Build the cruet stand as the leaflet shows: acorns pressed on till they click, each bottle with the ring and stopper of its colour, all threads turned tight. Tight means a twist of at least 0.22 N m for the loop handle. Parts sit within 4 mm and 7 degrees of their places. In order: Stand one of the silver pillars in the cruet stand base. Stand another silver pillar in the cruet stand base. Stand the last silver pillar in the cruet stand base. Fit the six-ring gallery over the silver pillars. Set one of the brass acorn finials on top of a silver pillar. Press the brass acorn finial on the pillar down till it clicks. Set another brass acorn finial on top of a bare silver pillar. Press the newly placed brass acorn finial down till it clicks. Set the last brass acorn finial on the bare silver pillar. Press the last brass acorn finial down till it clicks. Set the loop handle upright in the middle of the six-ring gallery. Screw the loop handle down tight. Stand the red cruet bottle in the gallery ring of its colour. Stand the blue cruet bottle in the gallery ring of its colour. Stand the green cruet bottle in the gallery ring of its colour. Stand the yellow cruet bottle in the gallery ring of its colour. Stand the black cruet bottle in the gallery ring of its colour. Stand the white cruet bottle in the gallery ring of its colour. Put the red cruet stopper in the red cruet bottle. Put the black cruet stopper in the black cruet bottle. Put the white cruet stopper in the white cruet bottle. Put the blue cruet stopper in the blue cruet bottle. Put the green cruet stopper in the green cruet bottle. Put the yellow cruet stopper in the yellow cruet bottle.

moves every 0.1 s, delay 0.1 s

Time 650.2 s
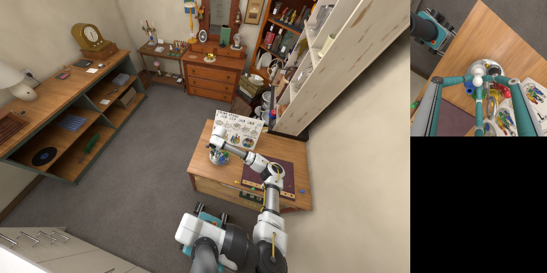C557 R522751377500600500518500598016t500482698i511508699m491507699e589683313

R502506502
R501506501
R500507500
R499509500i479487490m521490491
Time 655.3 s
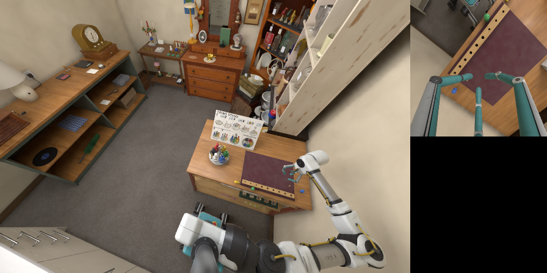C556 R654743326499600500512500599034t500476699i520512699m479512699e644669235

R571522471500499499500
R569529471500499499500
R564539472
R557547475500499499500
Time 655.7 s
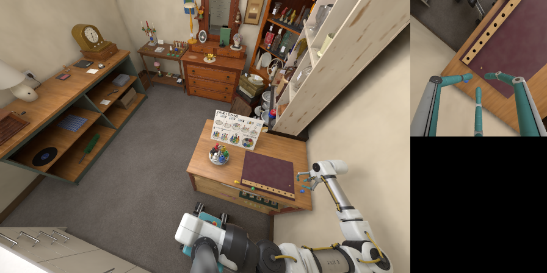C556 R677754317499600500511500599034t500476699i520512699m479512699e644669231

R543554481
R530557487
R516550492
R507539496
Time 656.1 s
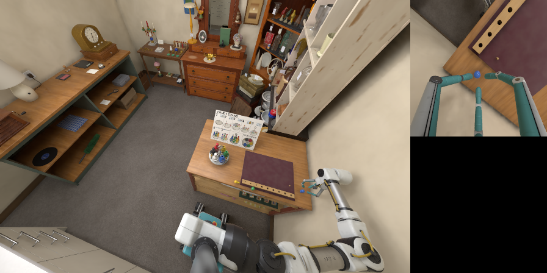C556 R687770313499600500510501599034t500476699i520512699m479512699e643675235

R501522498
R499510499
hold
hold
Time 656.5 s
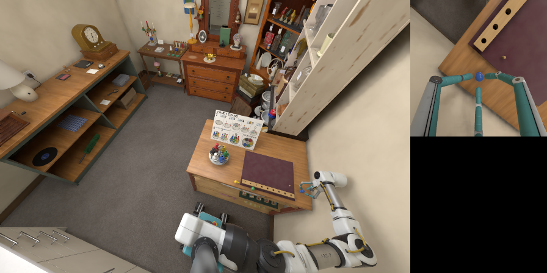C556 R688776313500600500510500599034t500476699i520512699m479512699e642677236

hold
R498508500500499499500e498502505
R497517500e498506509
R497523501
R497522501
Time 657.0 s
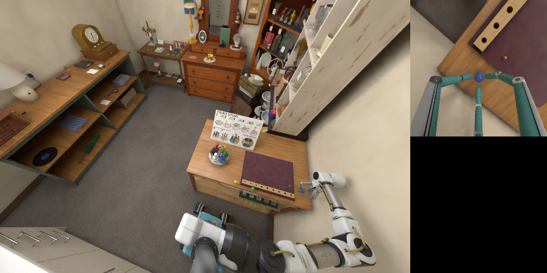C556 R688781313500600500509500600034t500476699i520512699m479512699e642679237

R497515500
R498507499501500500500
hold
hold
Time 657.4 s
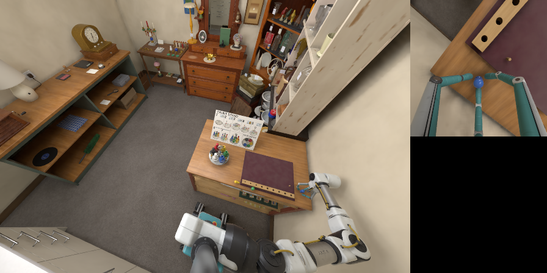C556 R687786313500600500509500600034t500476699i520512699m479512699e641680238

hold
Rt500502500i499499500m502499500
Rt500504500i497498500m504498500
Rm504498500
Rt500504500i497498500m504498500
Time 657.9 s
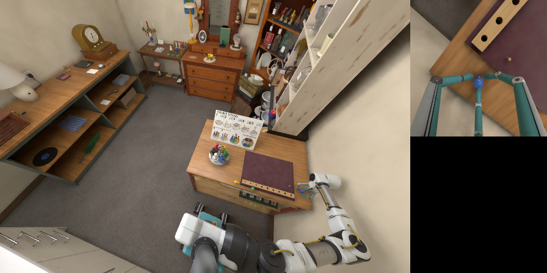C556 R687785313500600501509499600028t500480699i518510699m482510699e641680238

Rt500504500i497498500m504498500
Ri497498500m504498500
Rt500504500i497498500m504498500
Rt500499500i496498500m500499500
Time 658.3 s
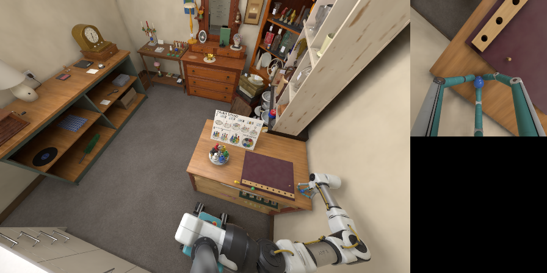C556 R687785313500600501509499600021t500484699i515508699m486508700e641680238

Rt500504499i494497498m507496498
Rt500514495i483490493m518489492
Rt500523491i473485487m529484486
Rt500524490i471484486m530483485
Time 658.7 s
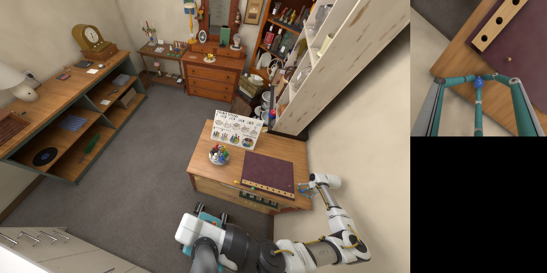C556 R687785313500600501509499600017t500485699i513507699m487507699e641680238

R498496500t500522491
R495487501t500521492m529481485
R489476503
R472468510
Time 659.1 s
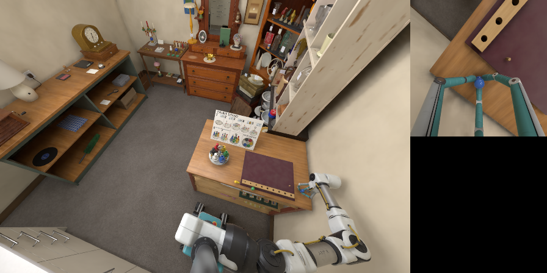C556 R687784313500600500509499600016t500486698i513507699m488508699e642679237

R454467517
R439470524
R431473527e501494502
R427477529e500497509
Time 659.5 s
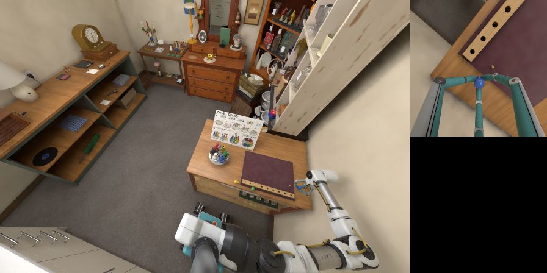C556 R673774319501600501509499600016t500486698i513507699m488508699e642676234

R425479529e499500513
R425482529e498503518
R425482529e497505523
R425483529e496506527
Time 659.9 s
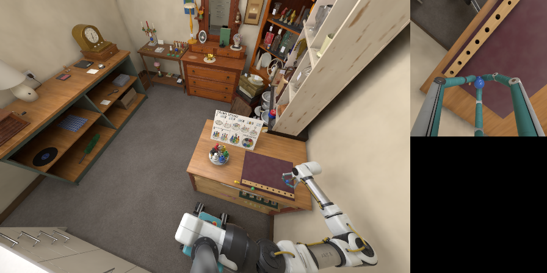C556 R645767330501600501509499600016t500486698i513507699m488508699e642677239

R425484529e494508532
R425485529e493507534
R425485529t500520493i470484486
R425485529
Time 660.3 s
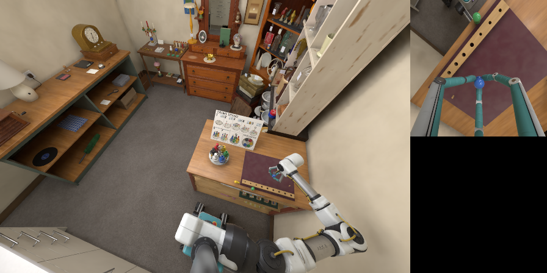C556 R624763339501600501509499600016t500486698i513507699m488508699e640679250

R425485529
R425484529
R425485529
R425485529e475505552
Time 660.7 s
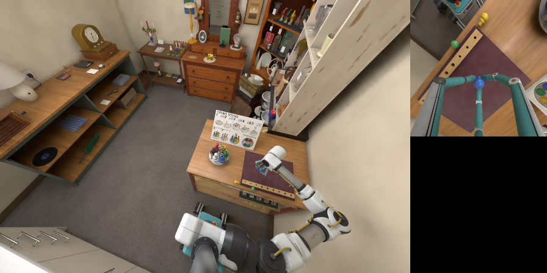C556 R600758349501600501509499600016t500486698i513507699m488508699e634682266

R427486528m528480485e473503551
R435487525e473501546
R446489521
R461491515
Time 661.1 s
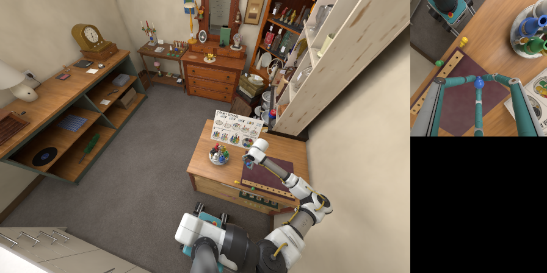C557 R577754357501600500509500600016t500486698i513507699m488507699e625683282

R474493509
R485496505
hold
hold
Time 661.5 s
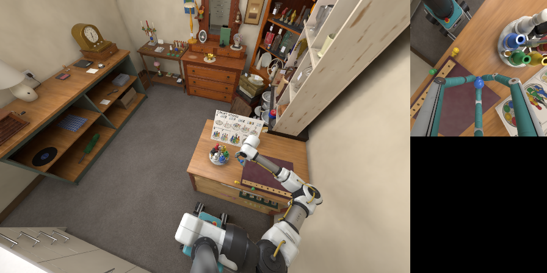C557 R569752361500600500509500600016t500486698i513507699m488507699e622684286

hold
hold
hold
R488493503
R475487509499500500500
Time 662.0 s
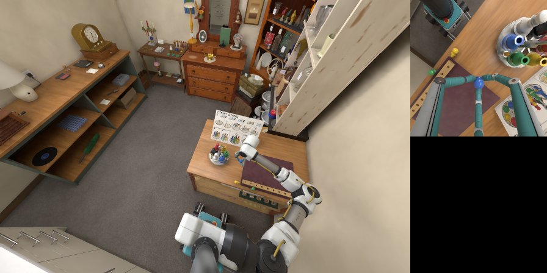C557 R567752361500600501509499600016t500486698i513507699m488507699e622684287

R454484517
R439486524
R430491527e455496544
R432495527
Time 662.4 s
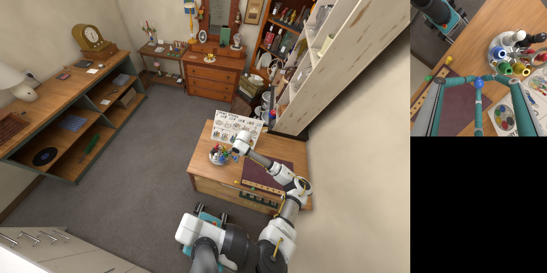C557 R548748369500600499509501600016t500486698i513507699m488507699e610683299

R444501521
R459506515
R477511508
R489513503
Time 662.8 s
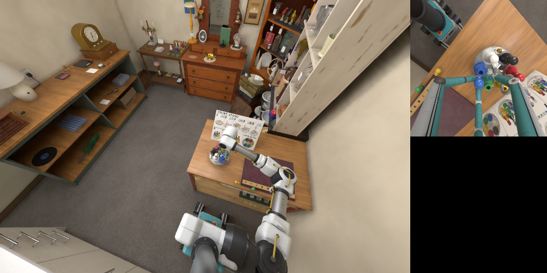C557 R536749374500600499509501600016t500486698i513507699m488507699e599683308

R497510500
Ri471484485m529482485
hold
hold
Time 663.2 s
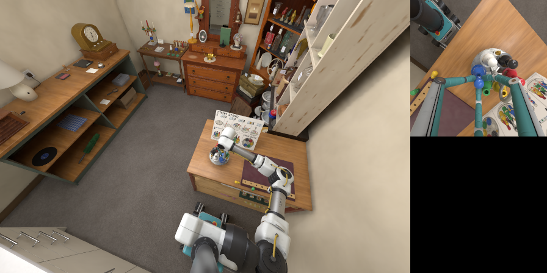C557 R535752374500600500509500600016t500486698i513507698m488507699e598684308

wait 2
R499502499502500500500
R499504498505500500500
R499506498506500500500
R499506498506500500500
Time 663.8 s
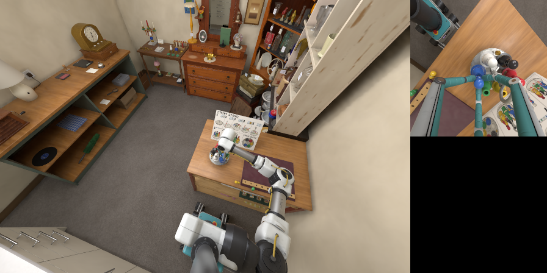C557 R535754374500600504509496599016t500486698i512507698m488507699e600686306

R498507498
R499509499
R499507499
hold
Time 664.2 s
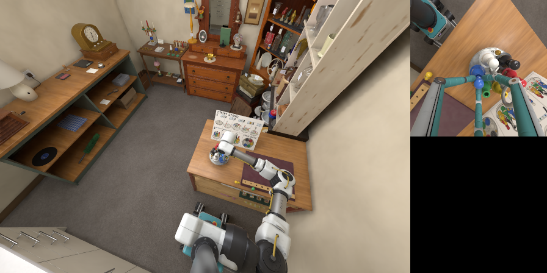C557 R535756374500600507509494599016t500486698i512507698m488507699e601688305

hold
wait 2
R499505500t500524491i467481482m534479481
R499511500t500527490i463479480m537477479
R498516499t500527489i463479479m538477478
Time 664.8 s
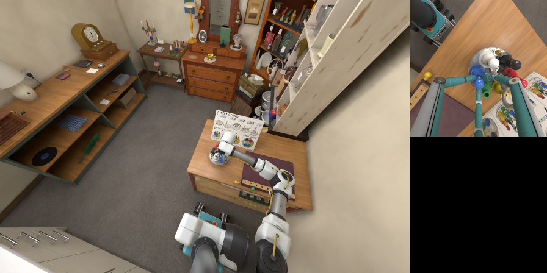C557 R535758375500600507509493599015t500486698i512507698m488507698e601688305

R498517499t500528489i462479479
R499518499
R499518499
R499519499t500529487i464479480m538478479
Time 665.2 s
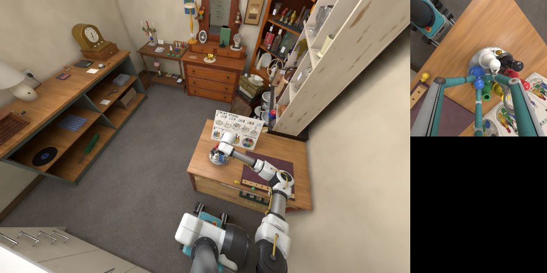C556 R535759376500600508509492599015t500487697i512508698m488507698e600690307

hold
hold
R499517499
hold
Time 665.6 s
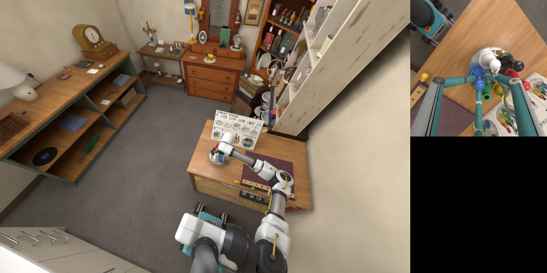C556 R535759377500600508509492599015t500487696i512508697m488508698e600690307

hold
R499508499t500514495i481489492m520488492
R498501499t500501500i500500501m500500501
R498499499t500499500
R498497499t500499500i501500500m499500500
R498487499t500498500i501500499m499501499
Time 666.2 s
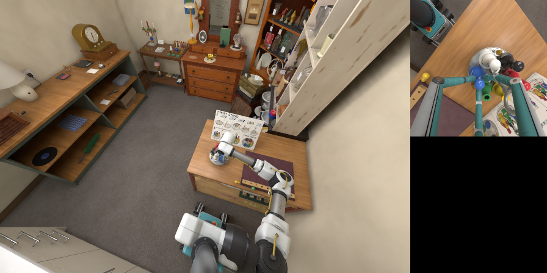C557 R535759375500600507509493599019t500485696i514509698m486508699e600689306

R500475497500499499500t500498500i502501499m499501499e506485501
R509465489500492499500
R520464478500483499500
R537471462499472498500i501501500m498501500
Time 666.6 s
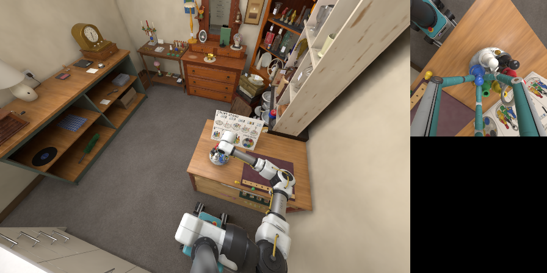C557 R537752373500600507505493600023t500483696i516510698m485509698e605685304

R549479450498463498500t500497502i503502501m496502501
R557487442498456497500t500495502m496502501
R559492439498452497500t500495502i503501501m497501501
R560496439497449497500i502501501m498501501
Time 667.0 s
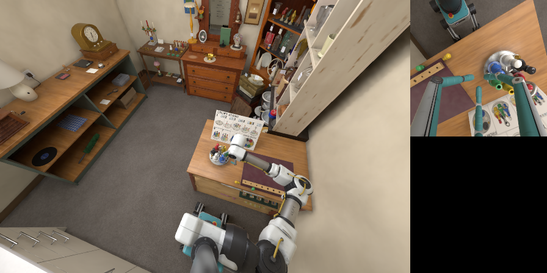C557 R553745357500600506463494593031t500479698i519511698m481511699e623680288

R559499439497447498500e548484431
R558506440497446498500e543486426
R557513441497447498500e537486424
R553523445497449498500t500499501e528493427
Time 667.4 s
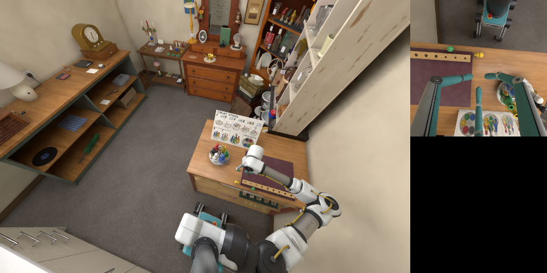C557 R573746337500600504417497556034t500477699i520512699m480512700e637675265

R548531451497453498500
R539542460498458499500
R529549469498462499500
R519553479499467500500
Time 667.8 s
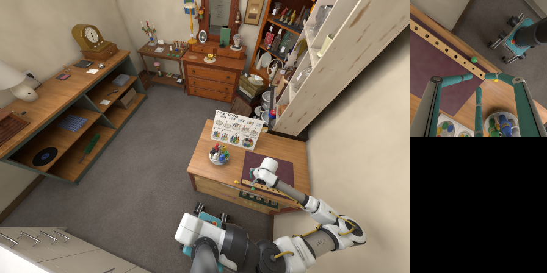C556 R589759321499600501400499501035t500476700i520512699m480512700e642676246

R511553487499472499500
R505543494500482500500
R501531497500491499500
R499516499
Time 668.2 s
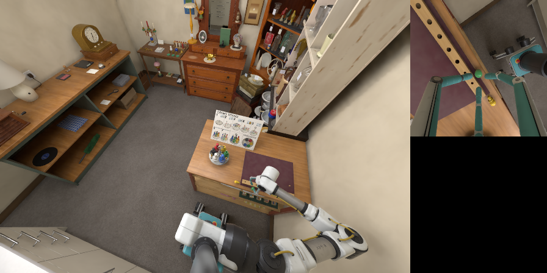C556 R593775317499600500403499476035t500476700i520512699m480512700e641681243

R498507499
hold
R499499500500500500500
hold
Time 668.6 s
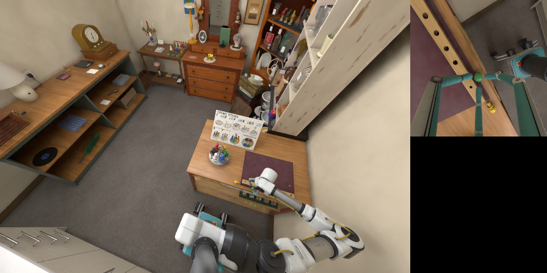C556 R593777317500600500403500475035t500476700i520512699m480512700e641682243

hold
hold
R498509500
R498519500
R498525500
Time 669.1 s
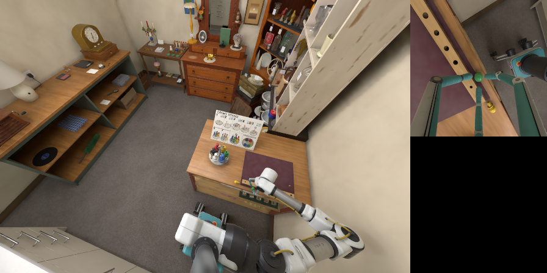C556 R593779318500600500403500475035t500476700i520512699m480512700e641683244

R499523500
R498515500501499500500
hold
hold
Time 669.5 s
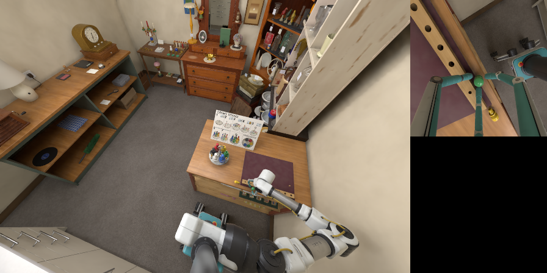C556 R593785318500600500403500475034t500476700i520512699m480512700e640685244

hold
hold
Rt500506500i496498500m504497500
hold
Rt500506500i496498500m504497500
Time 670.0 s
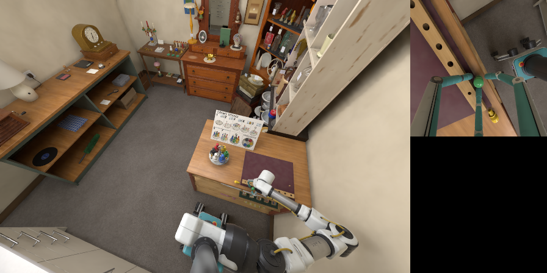C556 R592786318500600500403500475027t500481700i517510699m483510700e640686244

Rt500506500i496498500m505497500
Rt500506500i497498500
Rt500506500i496497500m505498500
R499499499t500506498i494496498m506496498
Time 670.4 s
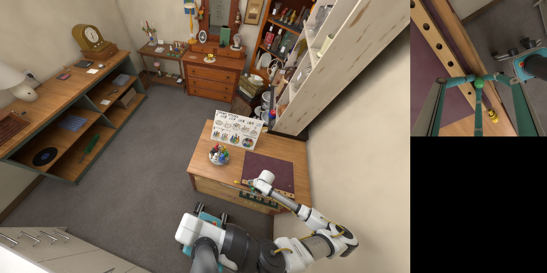C556 R592786318500600500403500475020t500486700i515510700m486508700e640686244

Rt500514494i482489493m518489492
R499499499t500523490i472483487m528483486
Rt500524489i469481484m531482484
R498492501500501500500e502493501
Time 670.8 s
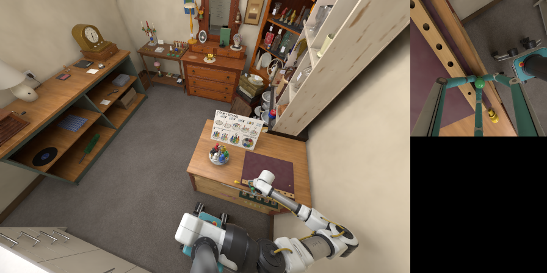C556 R593786318500600500403500475016t500488699i514509699m488508699e640685244

R496480504500503500500t500522491i470481485
R488467515500507500500
R477460529499512499500
R466459544499518500500
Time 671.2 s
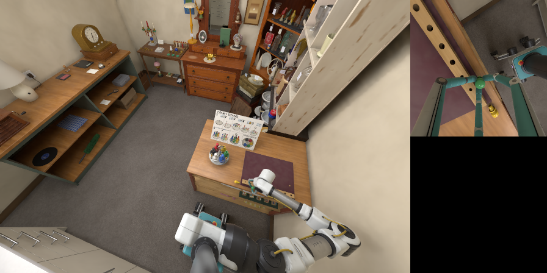C556 R591779320500600501402500479016t500488698i514509699m488508699e640683249

R459461555499522500500
R456464561500525500500
R453466563500527499500
R452468563500528499500e466499567
